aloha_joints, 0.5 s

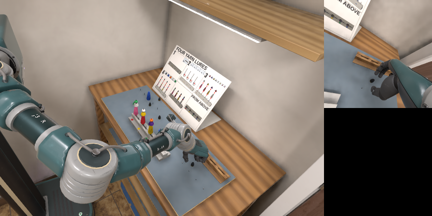R joints 71 61 -92 82 55 -41 46, 623 -356 65, -1 0 -100, 99 -12 -1, 33, tips 15 23 124, 24 71 125, 6 71 125, -10 40 66, -21 39 59. Torso joints 737. Camera 239 -706 750, 39 65 -66, 89 -44 10
[1.231, 1.061, -1.605, 1.435, 0.967, -0.712, 0.804, 0.35, 0.015, 0.023, 0.124, 0.024, 0.071, 0.125, 0.006, 0.071, 0.125, -0.010, 0.040, 0.066, -0.021, 0.039, 0.059, 0.737]

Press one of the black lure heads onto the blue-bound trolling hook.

[1.210, 1.028, -1.603, 1.377, 0.958, -0.678, 0.797, 0.35, 0.015, 0.023, 0.124, 0.024, 0.071, 0.125, 0.006, 0.071, 0.125, -0.010, 0.040, 0.066, -0.021, 0.040, 0.059, 0.737]
